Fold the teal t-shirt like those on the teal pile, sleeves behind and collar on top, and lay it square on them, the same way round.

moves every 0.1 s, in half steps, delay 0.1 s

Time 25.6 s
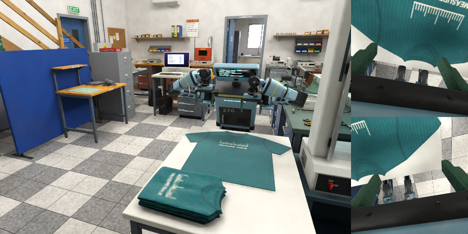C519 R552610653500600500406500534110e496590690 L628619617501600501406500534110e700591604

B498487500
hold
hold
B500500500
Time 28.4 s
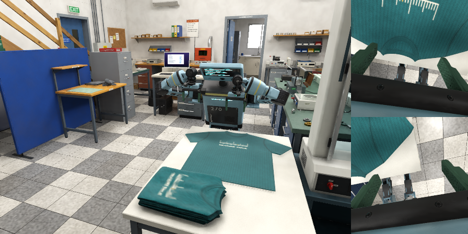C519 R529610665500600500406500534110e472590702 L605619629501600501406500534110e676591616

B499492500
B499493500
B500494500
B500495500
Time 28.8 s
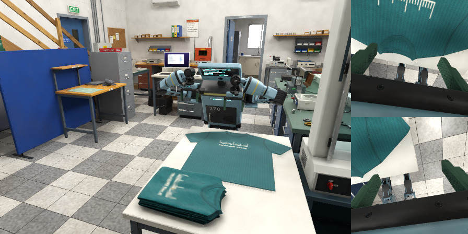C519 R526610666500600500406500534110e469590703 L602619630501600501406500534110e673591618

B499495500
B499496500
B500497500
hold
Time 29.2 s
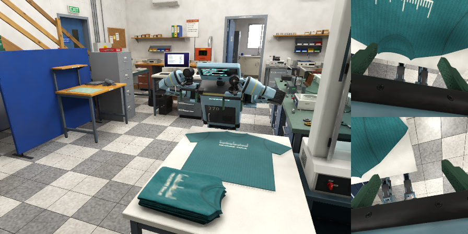C519 R524610667500600500406500534110e467590704 L600619631501600500406500534110e671591619

hold
hold
hold
hold
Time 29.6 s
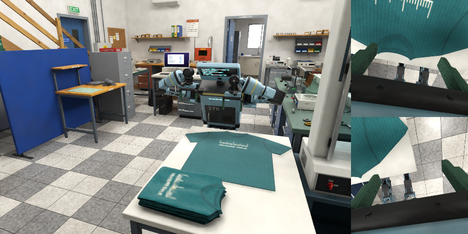C519 R524610667500600500406500534110e467590704 L600619631501600501406500534110e671591619

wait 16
E496503
E477516
E449535
E427549
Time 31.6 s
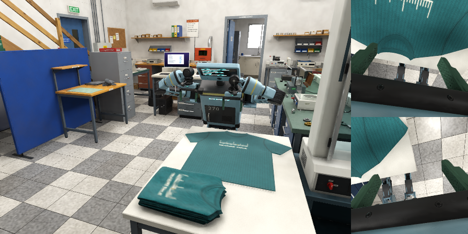C519 R524610667500600500406500534110e467590704 L600619631501600501406500534110e671591619

E426550
E447536
hold
hold
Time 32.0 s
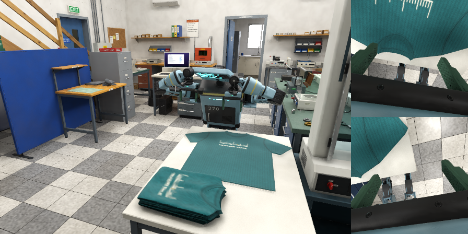C519 R524610667500600500406500534110e467590704 L600619631501600501406500534110e671591619

hold
hold
hold
hold
R494502500500508500460 L505502496500508500460
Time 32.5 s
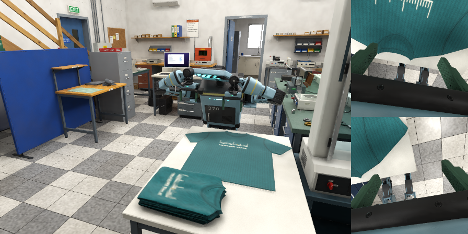C519 R524610667500600500406500534110e467590704 L600619631501600501406500534110e671591619

R489506499500514500460e493492516 L512502493500516500460e515496506
R485508497500520500460e491484526 L518502490500520500460e527484511
R485506497500522500468e492480531 L519502489500522500466e530480511
R485508497500524500500e493482529 L518504487500524500500e527482511
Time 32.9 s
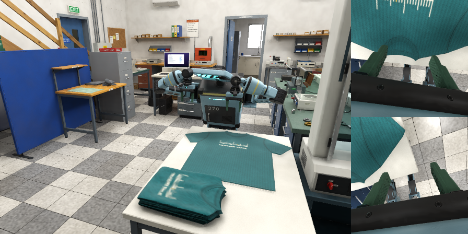C519 R522611667500600501411500545066e465589707 L603619629501600501411500545069e674590620

R482510497500526500500e492484531 L520504486500526500500e529486512
R478510495500528500500e492486531 L524504485500528500500e530490511
R476510497500532500500e492494525 L526506484500530500500e529498510
R478510495500534500500e491502521 L526506484498532501500e529498510
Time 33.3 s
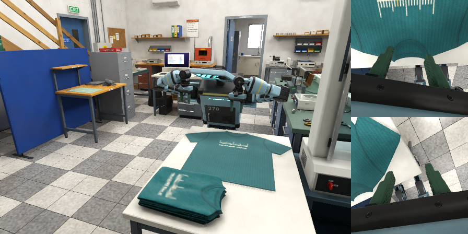C519 R518613666500600501421499562056e464585713 L608620626501600501422500562056e680587622

R475512495500534500500 L527506482500534500500e527498511
R475512495498534501500 L529504481500536500500e527500511
R473514496500536500500 L529506481499536498500
R473514496500538500500 L531506481499536498500
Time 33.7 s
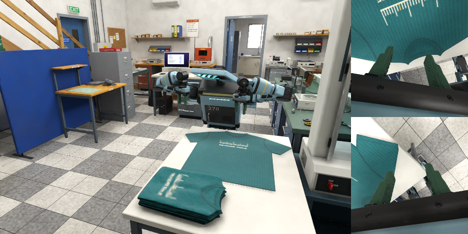C519 R512616665500600500440499580056e462586717 L613622623500600501440500580056e687587624

R472514495500538500500 L531506481500538500500
R472514495500538500500 L530506480500538500500
R473514496500538500500 L530506480500538500500e526504512
R473514496498538501500 L529506481500538500500e528498515
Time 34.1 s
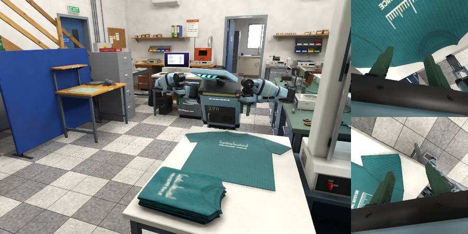C519 R506619664500600501465499594056e461588720 L620623618500600500465500594056e692591626

R473512496498536501500 L530504483498536501500e526500515
R475512495500536500500 L529504481497536500500
R475512495500534500500e496502514 L529506481499534498500
R475512495500532500500e496502514 L527506482500532500500
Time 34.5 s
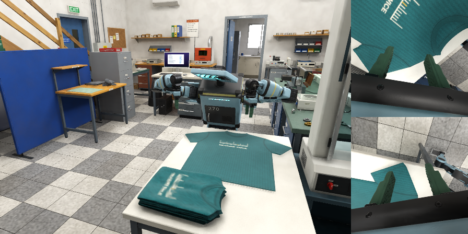C519 R501622663500600500493500600056e459590723 L626624615500600500492500600056e698591629

R476510497500532500500e496502514 L526506484500532500500
R479512497500530500500 L524504485500530500500
R481510495500528500500 L522504486500528500500
R482510497500524500500 L521504488499526498500
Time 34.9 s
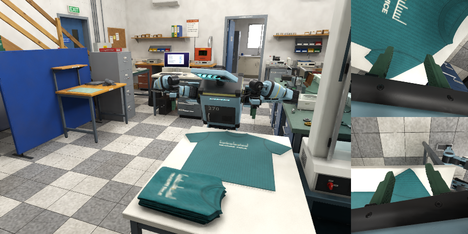C519 R496624662500600500516500599056e459591726 L632625611500600500515500599056e702594630

R483508499500522500500 L518504487499522498500
R486506499500520500500 L515504490500520500500
R487506497500518500500 L514502491500516500500
L509502495500510500500
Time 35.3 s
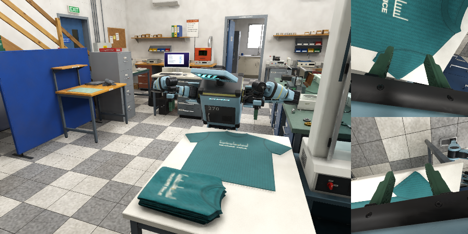C519 R492626661500600500532500595056e458592727 L635626609500600500532500595056e704596632

R497502500498504501500
hold
R500500500500500500500
E502498
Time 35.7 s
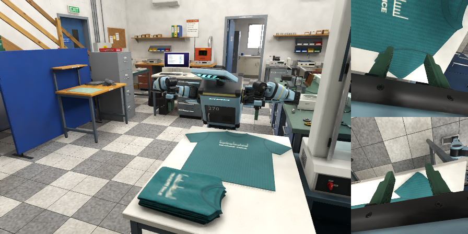C519 R492626661500600500535500594056e458593728 L636626608500600500534500594056e705596632

E519485
E545462
E569442
E575437
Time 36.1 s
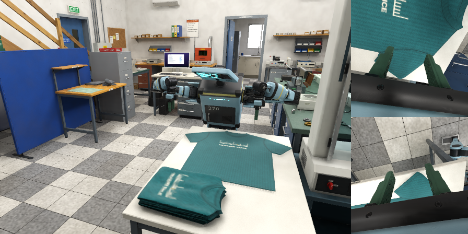C519 R492626661500600500535500594056e458592728 L636626608500600500534500594056e705596632

E558452
hold
hold
hold
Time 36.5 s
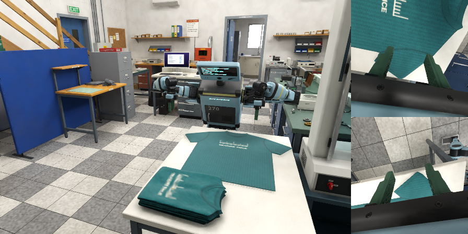C519 R492626661500600500535500594056e458592728 L636626608500600500534500594056e705596632

hold
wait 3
B498498500
B495493500
B490486500
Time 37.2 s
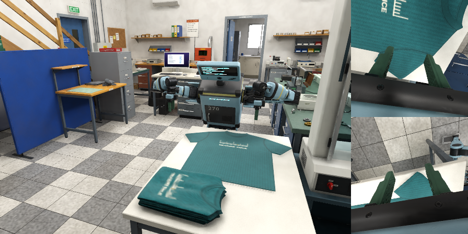C519 R492626661500600500535500594056e458592728 L636626608500600500534500594056e705596632

B485479500
B481474500
B478470501
B476467501
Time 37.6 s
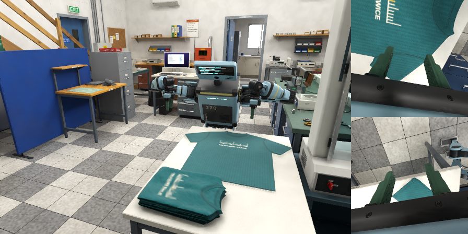C519 R486626670500600500535500594056e452592736 L630626617500600500534500594056e699596641

B475466500
B475466500
B476467500
B478469500
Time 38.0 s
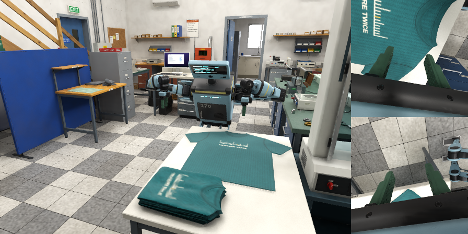C519 R476626685500600500535500594056e442592751 L620626632500600500534500594056e689596656

B480473500
B484478501
B488484501
B493490500
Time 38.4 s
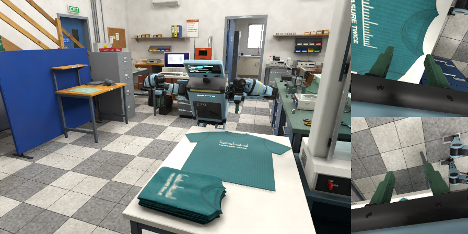C519 R468626697500600500534500594056e434592763 L612626645500600500534500594056e681596668

hold
B500498502
B500497506
B500494510
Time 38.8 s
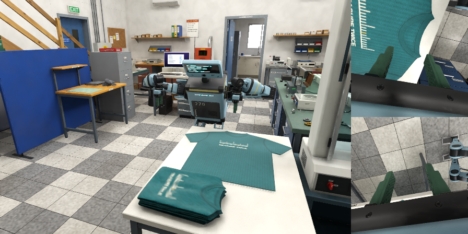C519 R466626699500600500534500594056e432593766 L611626647500600500534500594056e679596671

B500491514
R498500501 B500488517
B500486521
B500484525
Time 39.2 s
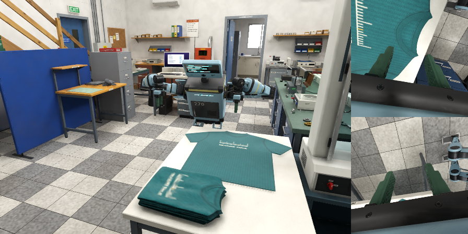C519 R466626696500600500531500595056e429592761 L613626649500600500530500595056e680596676

B500482529
B500480532
B501477535
B501475538
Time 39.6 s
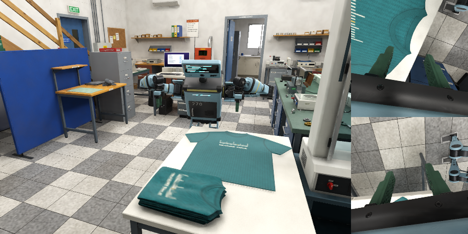C519 R466626689500600500522500597056e424592751 L616626655500600500522500598056e681596688

B501474542
B501472545
B501470547
B502468550
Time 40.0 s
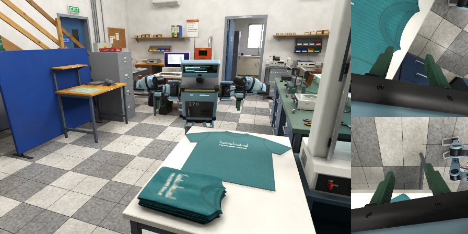C519 R467626679500600500510500599056e417592735 L620626664500600500510500600056e681596704

B502467552
B502466554
B502465556
B502463558
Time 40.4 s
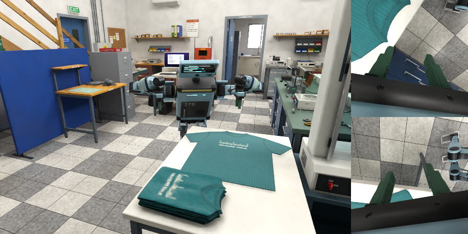C519 R470626667500600500495500600056e412592714 L623626675500600500494500600056e677596725

B502462560
B502461561
B502461562
B502460563
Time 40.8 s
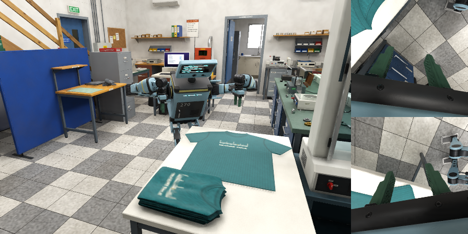C519 R475626653500600500477500597056e410592690 L625626689500600500476500597056e669596747

B502460563
B502460563
B503460564
B503460564
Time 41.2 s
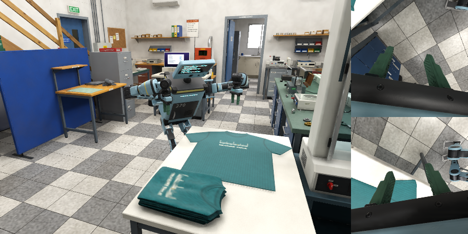C519 R484626640500600500459500591056e413592664 L624626704500600500458500591056e656596770

L501500498 B502460563
B502460562
B502461562
B502462561
